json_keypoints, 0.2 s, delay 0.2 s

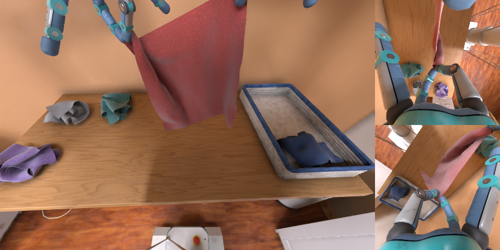R 409 -73 337, 1 19 -98, 100 1 1, 0, tips 0 -3 121, 98 0 107, 0 7 122, -98 0 107. L 405 99 292, -1 -15 -99, -62 -77 12, 0, tips 0 3 121, 98 0 107, 0 -10 123, -99 0 106. Base. Head 0 48. Camera 155 0 355, 67 0 -74, 0 -100 0
{"right": {"points": [407.9, -94.9, 454.7, 398.9, -72.7, 336.7, 418.9, -72.5, 336.9], "thumb": [0.0, -3.3, 121.1], "index": [98.2, 0.0, 106.6], "middle": [0.0, 7.1, 121.5], "ring": [-98.1, 0.0, 106.5]}, "left": {"points": [405.5, 117.3, 411.1, 398.6, 91.8, 293.6, 411.0, 107.2, 291.2], "thumb": [0.0, 3.1, 120.8], "index": [98.3, 0.0, 106.6], "middle": [0.0, -9.7, 123.0], "ring": [-98.9, 0.0, 106.0]}, "base": [0.0, 0.0, 0.000], "head": [0.001, 0.838]}

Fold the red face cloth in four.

{"right": {"points": [407.7, -83.6, 481.2, 398.6, -62.0, 363.1, 418.6, -61.8, 363.3], "thumb": [0.0, 2.0, 117.9], "index": [98.3, 0.0, 106.5], "middle": [0.0, -1.4, 116.7], "ring": [-98.2, 0.0, 106.4]}, "left": {"points": [404.2, 136.2, 395.8, 397.9, 89.3, 285.1, 412.0, 102.7, 280.4], "thumb": [0.0, -2.1, 117.7], "index": [98.7, 0.0, 106.5], "middle": [0.0, 2.0, 116.4], "ring": [-99.3, 0.0, 105.6]}, "base": [-0.1, 0.0, 0.000], "head": [0.002, 0.838]}
